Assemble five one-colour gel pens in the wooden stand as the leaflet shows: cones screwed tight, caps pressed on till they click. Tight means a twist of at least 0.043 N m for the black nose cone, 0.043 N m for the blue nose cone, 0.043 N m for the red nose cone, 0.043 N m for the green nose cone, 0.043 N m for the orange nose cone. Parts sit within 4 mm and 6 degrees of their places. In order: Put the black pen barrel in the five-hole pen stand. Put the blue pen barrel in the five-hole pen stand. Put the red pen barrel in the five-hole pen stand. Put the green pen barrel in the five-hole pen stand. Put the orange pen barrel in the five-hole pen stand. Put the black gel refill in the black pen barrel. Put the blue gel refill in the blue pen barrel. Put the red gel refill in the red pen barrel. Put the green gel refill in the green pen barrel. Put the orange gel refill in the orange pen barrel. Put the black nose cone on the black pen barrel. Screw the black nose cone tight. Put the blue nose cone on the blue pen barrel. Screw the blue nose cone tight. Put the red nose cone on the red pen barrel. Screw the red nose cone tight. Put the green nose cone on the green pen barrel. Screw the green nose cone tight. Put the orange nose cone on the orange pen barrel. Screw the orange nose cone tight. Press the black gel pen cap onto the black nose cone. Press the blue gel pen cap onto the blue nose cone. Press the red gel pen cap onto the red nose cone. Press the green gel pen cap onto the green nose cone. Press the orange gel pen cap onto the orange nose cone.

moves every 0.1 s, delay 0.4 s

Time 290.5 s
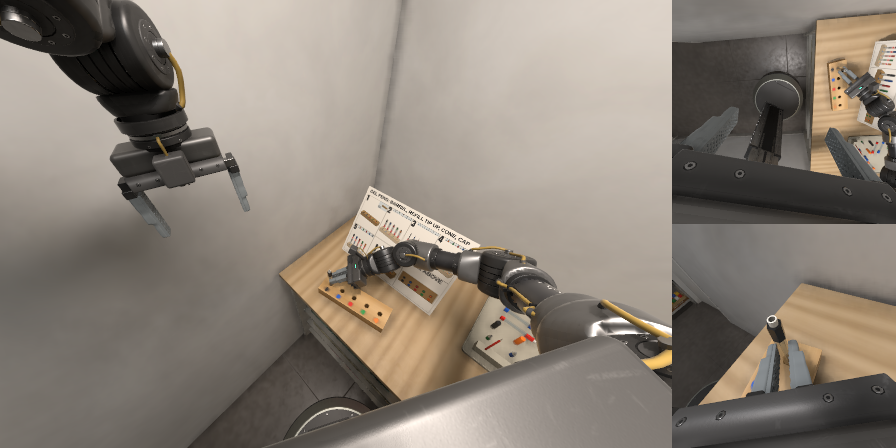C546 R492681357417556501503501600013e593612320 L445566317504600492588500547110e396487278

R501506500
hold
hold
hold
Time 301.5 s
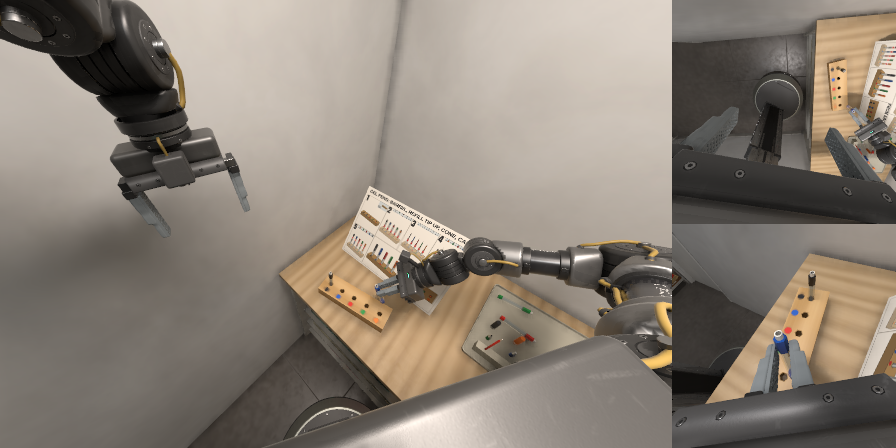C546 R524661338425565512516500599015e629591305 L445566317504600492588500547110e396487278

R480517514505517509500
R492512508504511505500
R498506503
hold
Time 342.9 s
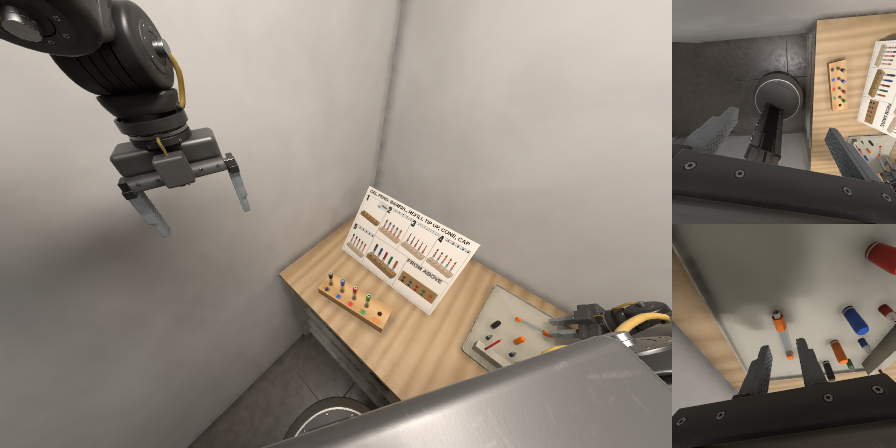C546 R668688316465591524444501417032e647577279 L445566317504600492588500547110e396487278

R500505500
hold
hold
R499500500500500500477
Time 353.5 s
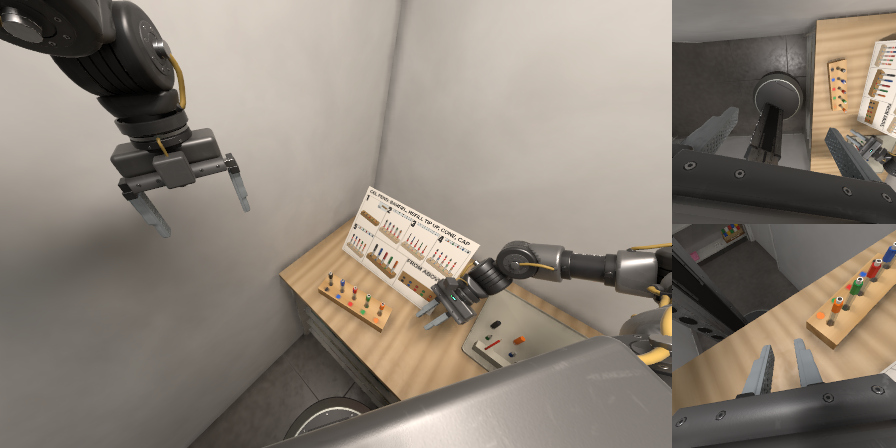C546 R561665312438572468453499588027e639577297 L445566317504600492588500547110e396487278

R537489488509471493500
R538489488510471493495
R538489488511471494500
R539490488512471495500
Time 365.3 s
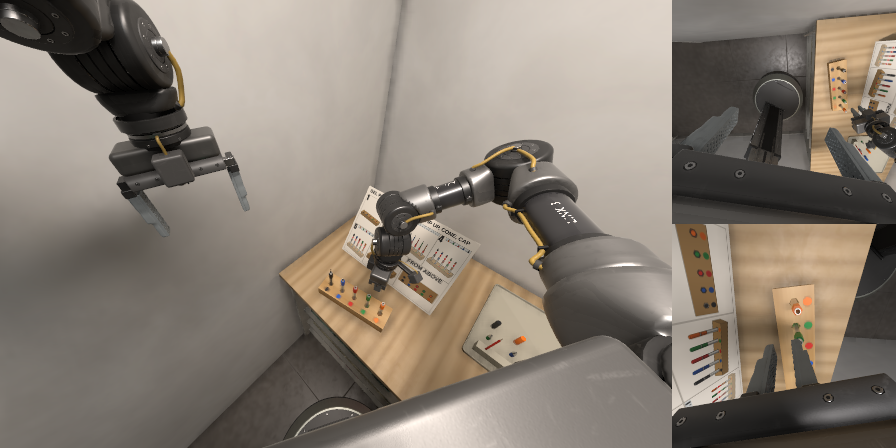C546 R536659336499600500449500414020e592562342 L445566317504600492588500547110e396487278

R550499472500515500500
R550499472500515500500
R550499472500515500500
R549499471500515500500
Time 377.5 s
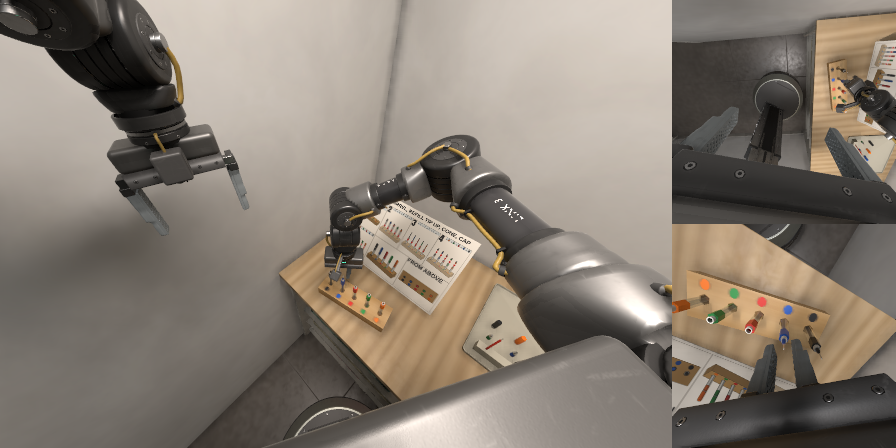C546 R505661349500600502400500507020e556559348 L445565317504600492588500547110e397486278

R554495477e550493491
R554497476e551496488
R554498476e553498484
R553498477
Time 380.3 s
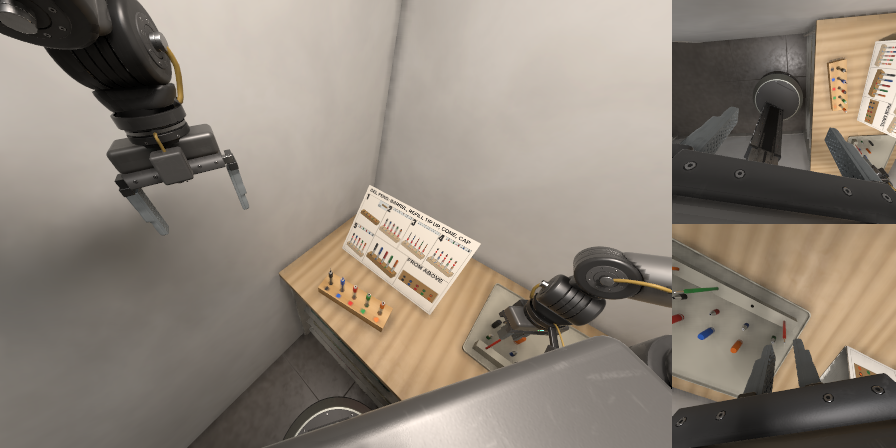C546 R611663302500600500400500507024e652558272 L445565317504600492588500547110e396486278

hold
hold
R500499499500500500476
R500500500
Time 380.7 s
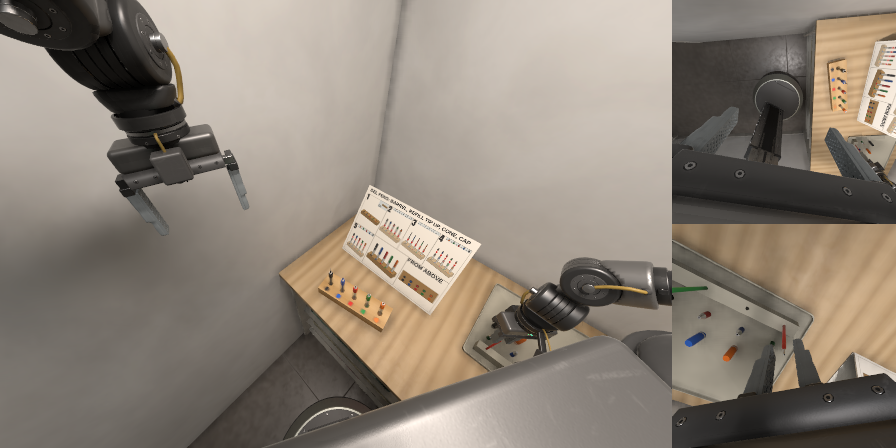C546 R611670302500600500400500507024e650559277 L445565317504600492588500547110e396486277

hold
hold
hold
hold
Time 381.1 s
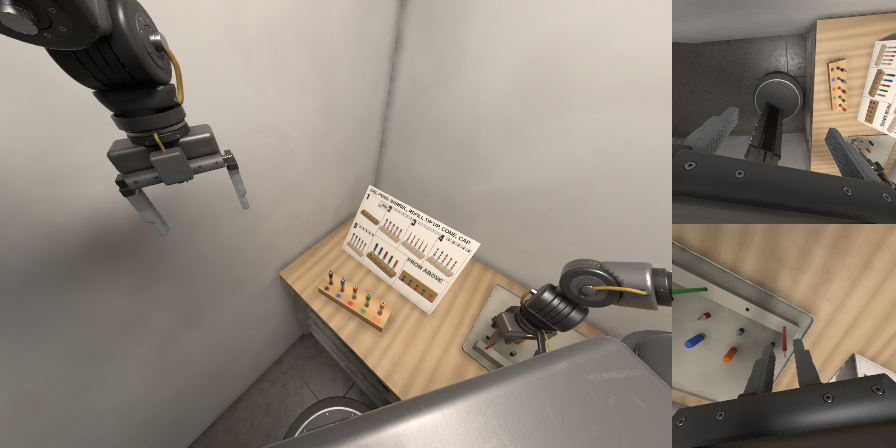C546 R611670302500600500400500507017e650559278 L445565317504600492588500547110e397486278

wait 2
R499492500
R499484500
R500479500
R499479501500499500500
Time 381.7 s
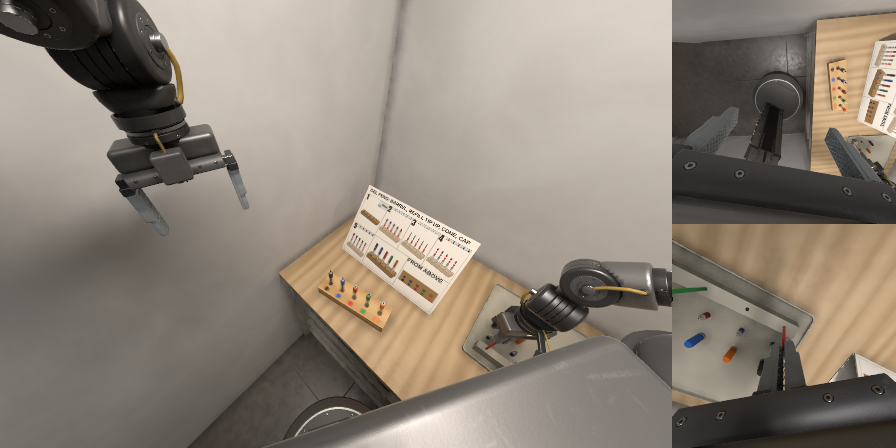C546 R611670302500600500400500507004e650559278 L445565317504600492588500547110e396486278

R492480505500494500500
R483481510500488500500
R472483517500484499500
R463486521500482499500
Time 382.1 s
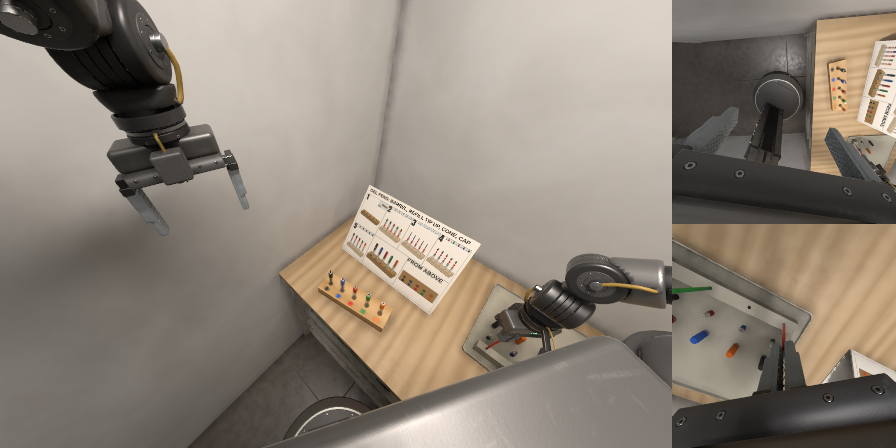C546 R611664302500600500400500507004e651557273 L445565317504600492588500547110e396486278

R457489524500482500500
R454490524500481500500
R452490523500481500500
R451489522500482500500
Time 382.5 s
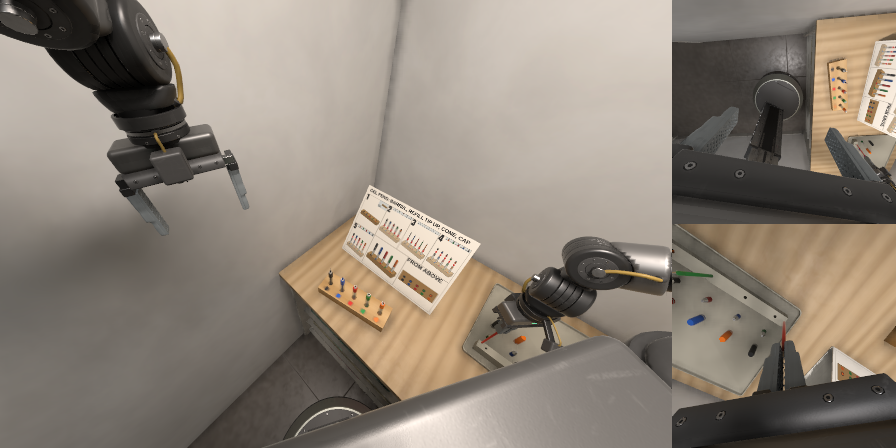C546 R605657306500600501400500493004e650558278 L445565317504600492588500547110e396486278

R450489522500483500500e460498557
R450489521500483500500e456489555
R449488521500482500500e451484552
R450488520500483500500e449480545 Le500500501
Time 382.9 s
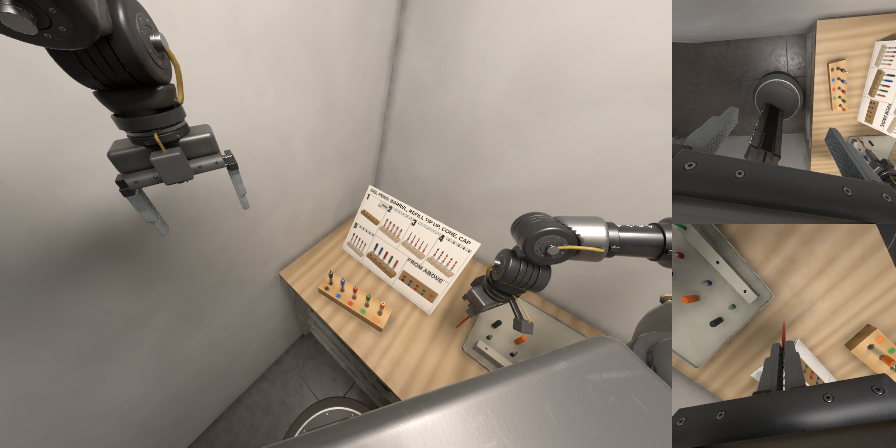C546 R584653317500600501407500464004e637560307 L445565317504600492588500547110e396486278

R450487519500483501500e450481538
R450487518500483501500e451484532
R450486517500483501500
R450486517500484500500
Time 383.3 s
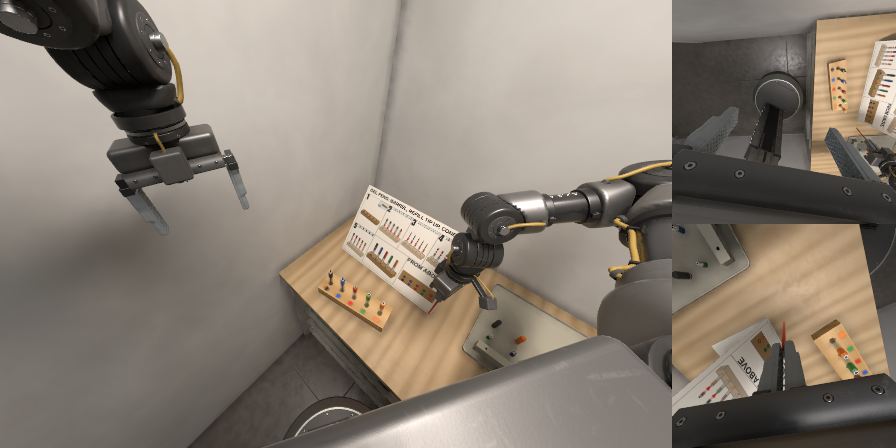C546 R564648325500600501419500442004e617555328 L445565317504600492588500547110e397486278

R449486516500484500500e446478521
R448487516501483500500e444477517
R448489516501482501500e450484513
R452494514500482501500e456495509
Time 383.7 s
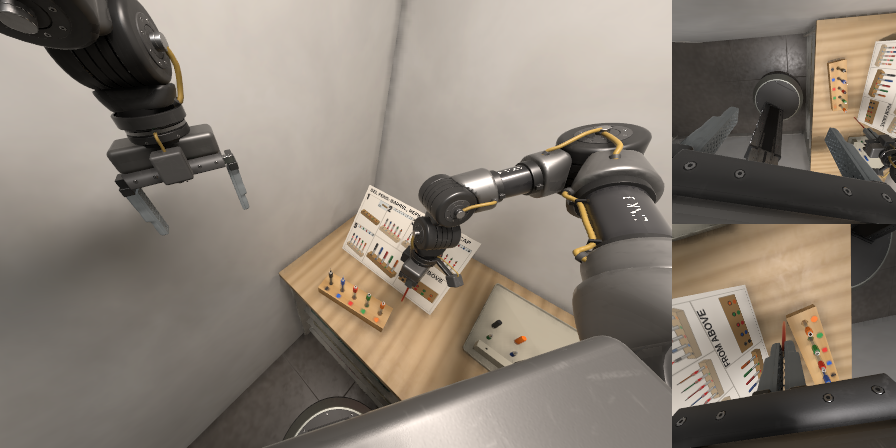C546 R544642333499600501435500424004e597549340 L445565317504600492588500547110e397486278

R464501511500485501500
R479510507500489500500
R491508503
R498504501501498501500
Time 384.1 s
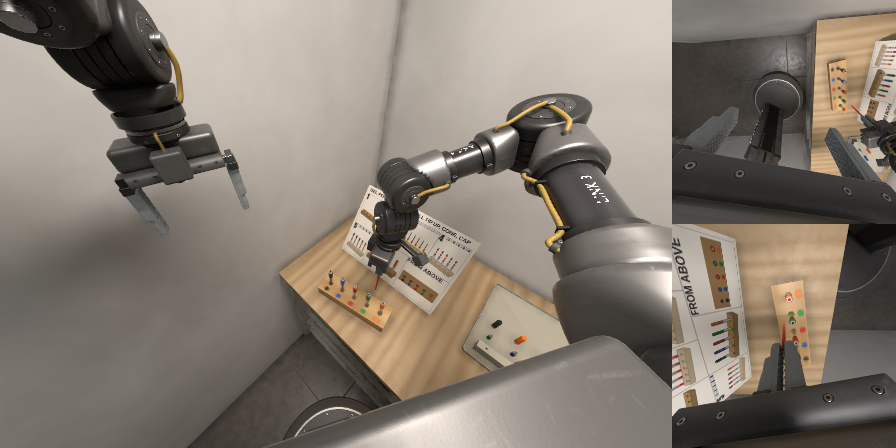C546 R523638340499600501455500411004e576543346 L445565317504600492588500547110e397486278

hold
R500500499500500500500
hold
hold
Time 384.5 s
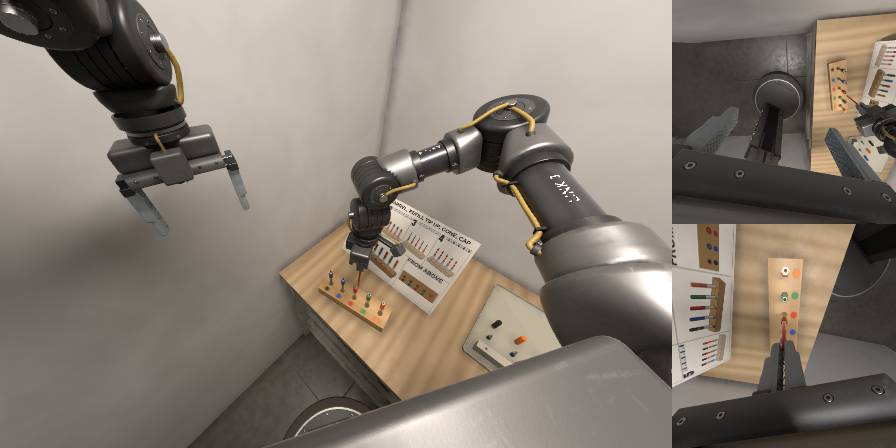C546 R515640342499600500467500406004e570544347 L445565317504600492588500547110e397487278

R497503501
R495507502
R496507502
R499505501
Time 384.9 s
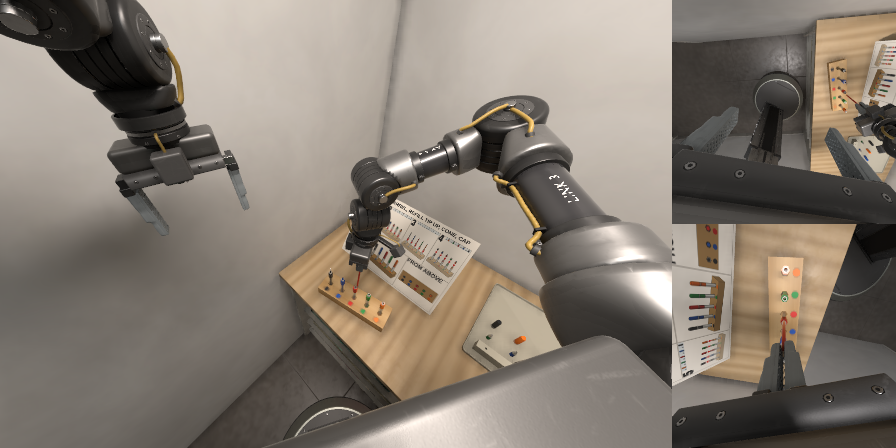C546 R514640342498600501467500405004e570545347 L445565317504600492588500547110e396487278

R500504500
R500504500
R500502500
hold
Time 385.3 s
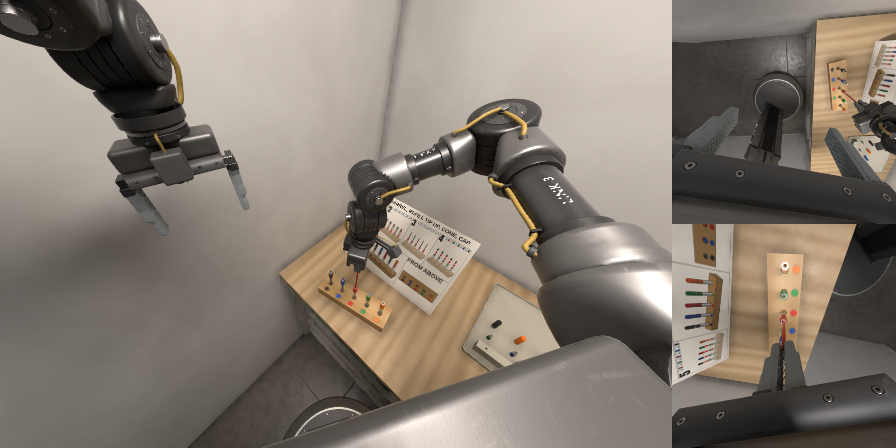C546 R513643343499600501467500405004e568546347 L445565317504600492588500547110e396487278

hold
R500513500
R500528500
R500539499
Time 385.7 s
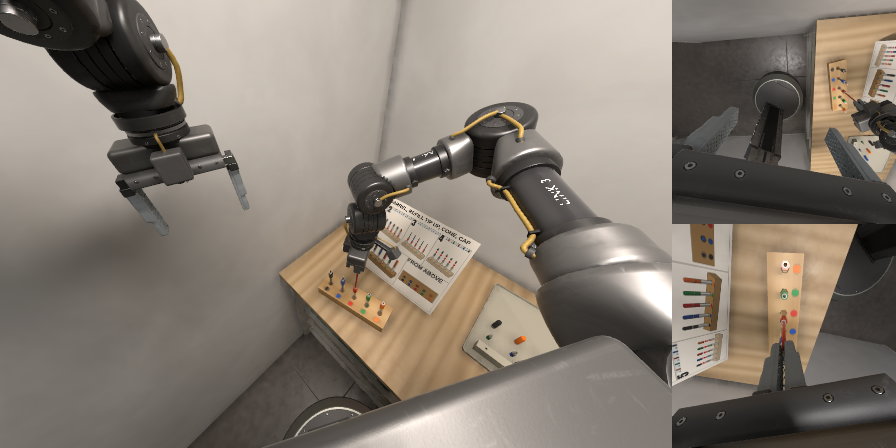C546 R513644343498600501467500405004e568547347 L445565317504600492588500547110e396487278

R500541500
R500540500501500500500
R500535500
R500525499
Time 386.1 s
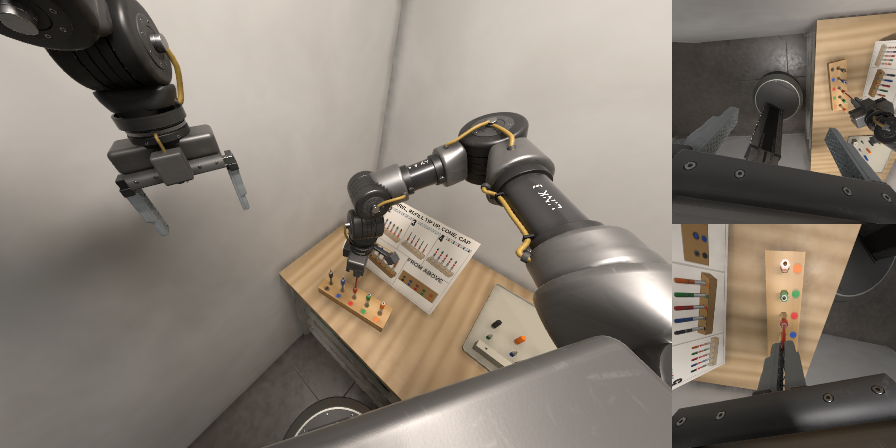C546 R513653343499600500467500406004e567554348 L445565317504600492588500547110e396487278

R500514499
R500506500
hold
hold
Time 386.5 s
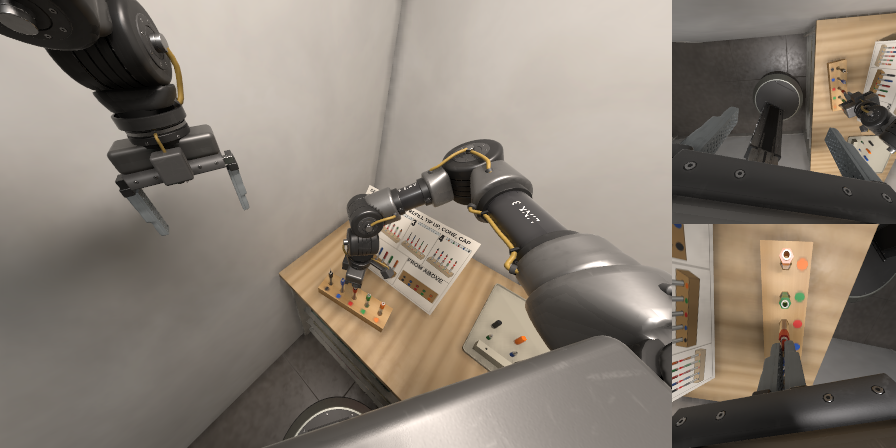C546 R513667343499600501467500405004e565565347 L445565317504600492588500547110e396487278

hold
R500499500500500500516
hold
hold
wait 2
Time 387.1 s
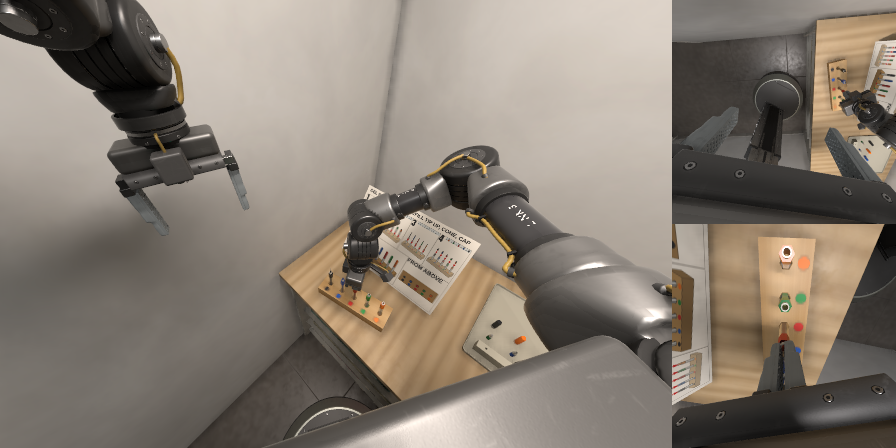C546 R513669343499600501467501406004e565566347 L445565317504600492588500547110e396487278

hold
hold
hold
R500488499e498489501
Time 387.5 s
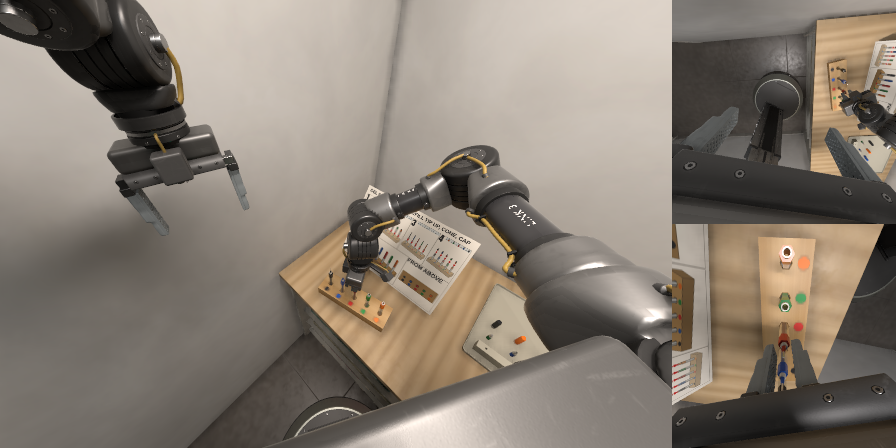C546 R513669343499600501467501406020e565566347 L445565317504600492588500547110e396487278

R502476498
R512473495500504500500
R525481489499508500500
R540488483500511500500
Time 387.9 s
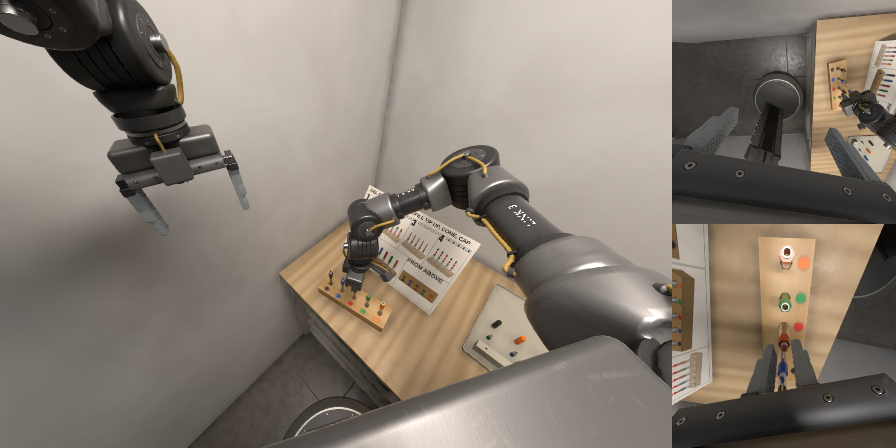C546 R513669343499600501467501406020e565566347 L445565317504600492588500547110e396487278

R549493479500512500500
R553497477500512499500
R553498476499512499504
R552500475499512500500e550500481
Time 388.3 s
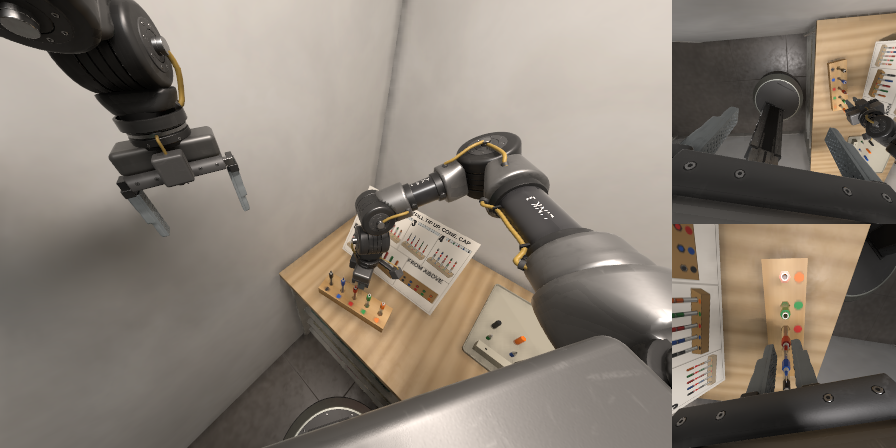C546 R520660340499600501461500408020e571560347 L445566317504600492588500547110e397487278

R550500475499512500500e551498479
R550500475500512500500
R552500475500511499500
R553501474499511499500
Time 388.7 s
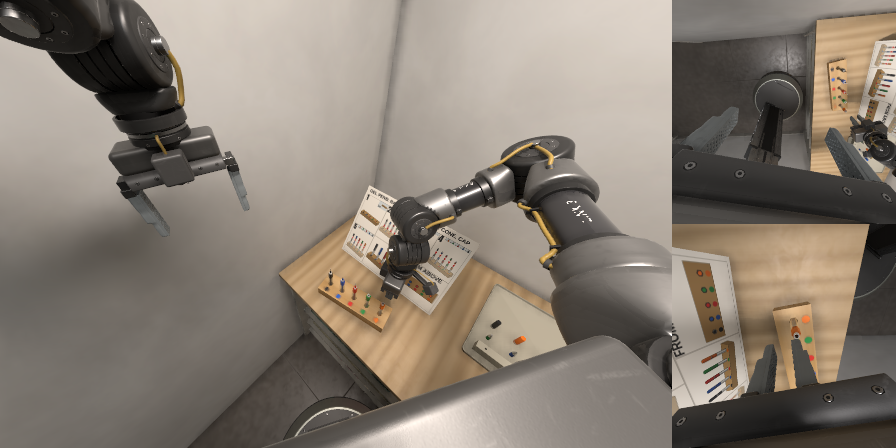C546 R543658329499600501444500417024e595559341 L445565317504600492588500547110e396487278

R550500474499511500500e557505454
R550499474500512500503e558506445
R550499474500512500500e552501440
R550499473500512499500
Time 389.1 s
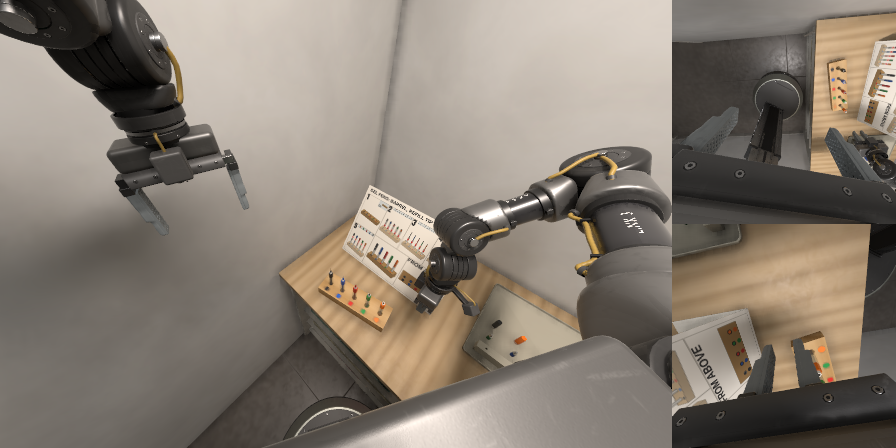C546 R564658319500600501431500427024e617559328 L445565317504600492588500547110e396487278

R549499472500511499496
R549499472500511500500
R550499472500511500500
R549499472499512500500
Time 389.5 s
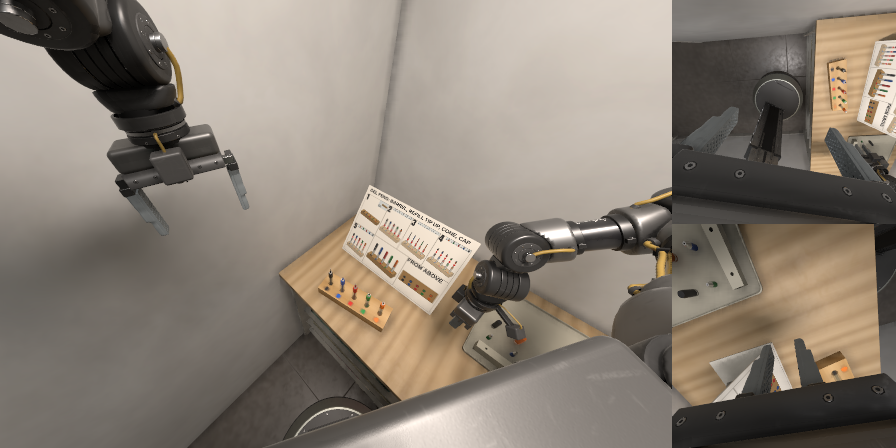C546 R582657310499600501421500439027e634560310 L445565317504600492588500547110e396486278

R549499471499512499500
R549500471500512499500
R549500470500512500500
R548501470500512500500
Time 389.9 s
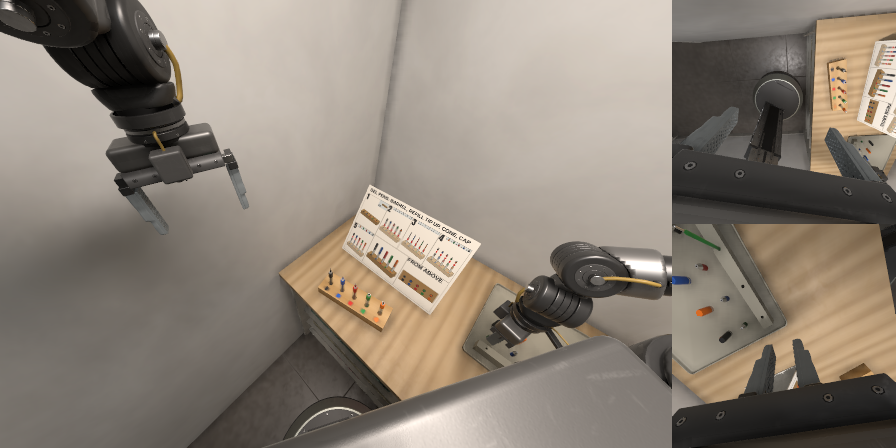C546 R605657297500600500411500454023e652558271 L445565317504600492588500547110e396486278

R546504471500512500500e493495444
R537509477500510499500e494500461
R525512484500508499500
R513509492500505499500
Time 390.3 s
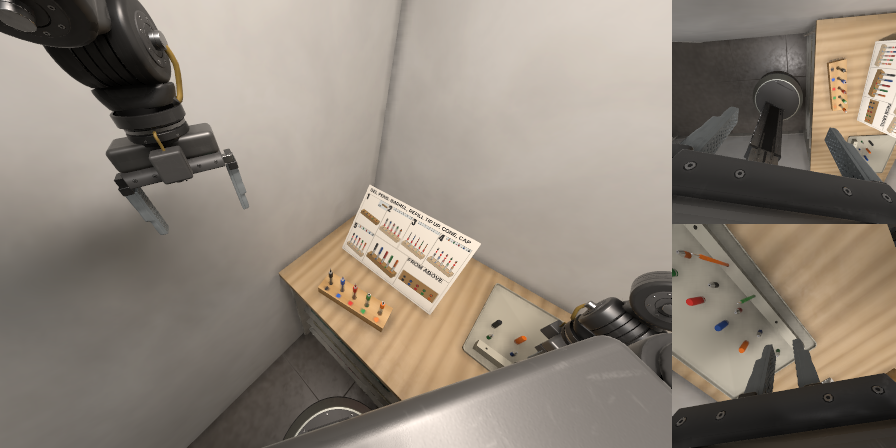C546 R625657285499600500405499469023e653555241 L445565317504600492588500547110e396486278

hold
hold
hold
hold
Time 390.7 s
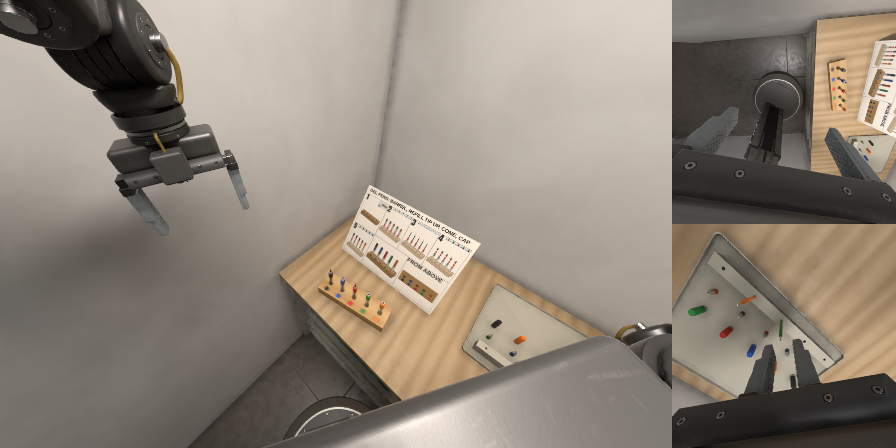C546 R636661278500600500402500480023e651556231 L445565317504600492588500547110e396487278

R500513500
R500524500
R500525501e501515507
R500516500e500510504
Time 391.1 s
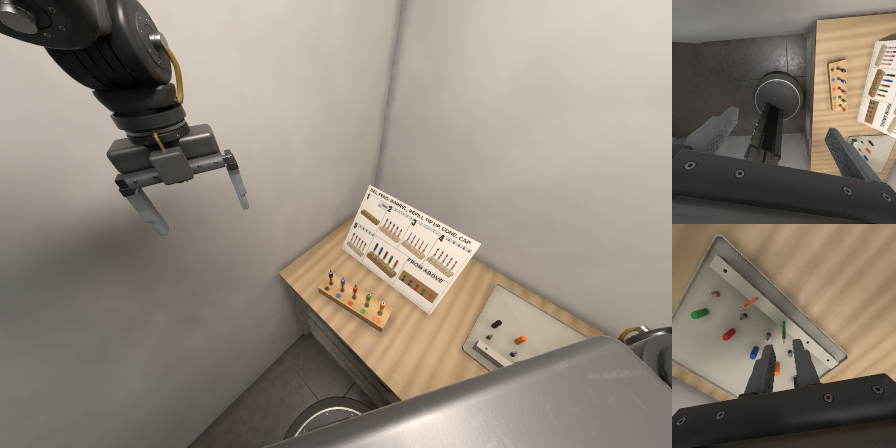C546 R636661278500600500402500481023e651556230 L445565317504600492588500547110e397486278

R499508500
hold
hold
R500499499500500500477
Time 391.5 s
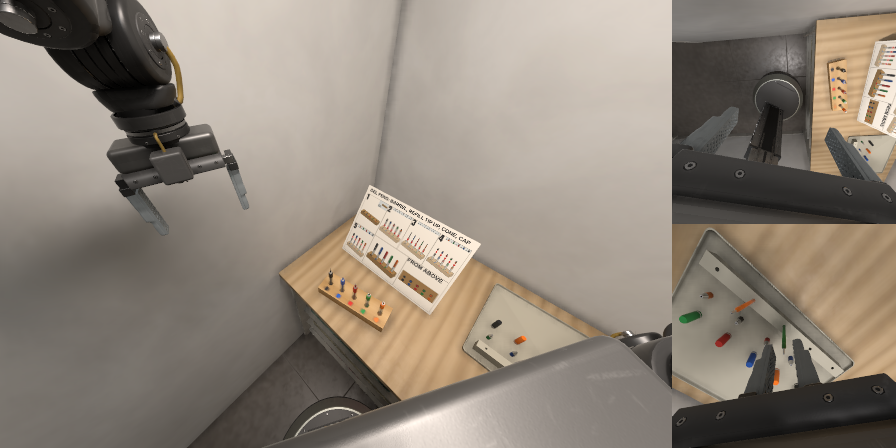C546 R636670277500600500402500481023e651561233 L445565317504600492588500547110e396487278

hold
hold
hold
R500500500
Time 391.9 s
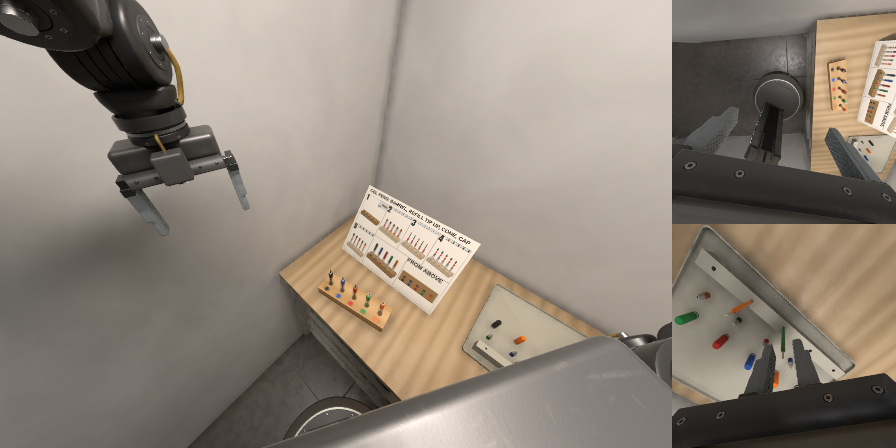C546 R636671278500600500402500481023e651561233 L445565317504600492588500547110e397487278

hold
hold
hold
R500493500
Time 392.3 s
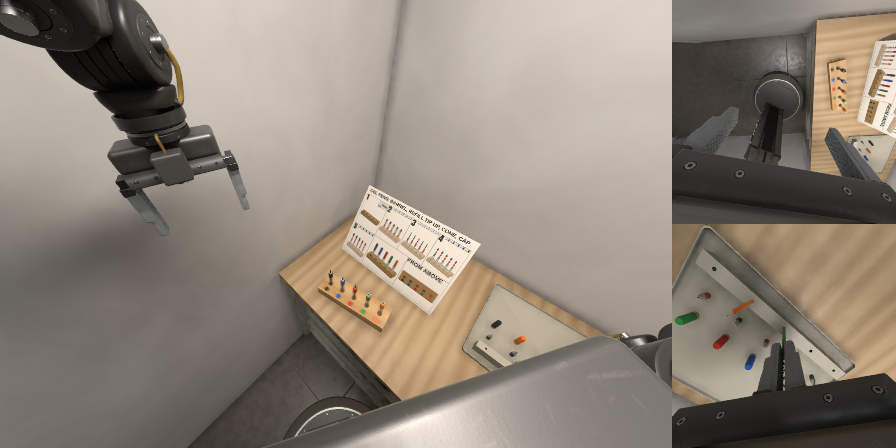C546 R636671278500600500402500481004e651561233 L445565317504600492588500547110e396487278

R500485500
R500480500
R498479502500499500500
R491480511500494500500e502494505
R482483521500488500500e504498520
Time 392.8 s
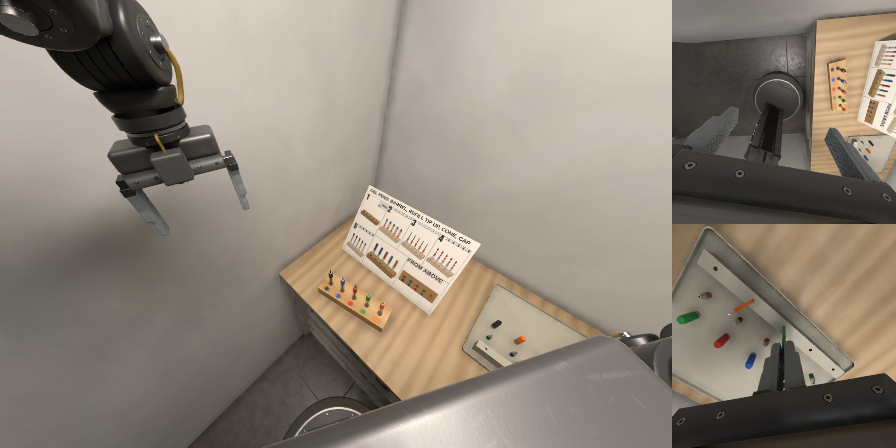C546 R636669277500600500402500481004e651560233 L445565317504600492588500547110e396487278

R471488532500484500500e507500540
R463492539499482500500e508502557
R458494541499482500500e505505565
R456495540500483500500
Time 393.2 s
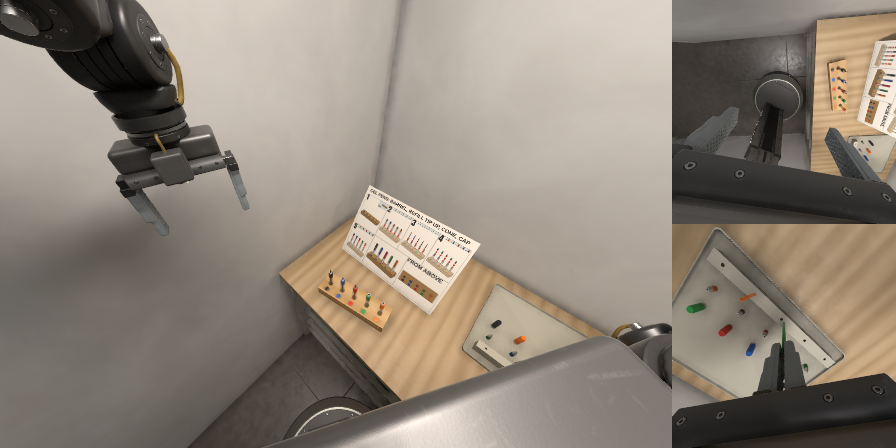C546 R633660282500600501404501473004e652556235 L445565317504600492588500547110e396487278

R454495536500483501500
R452495533500483501500
R451495531500483500500
R450494531500482500500
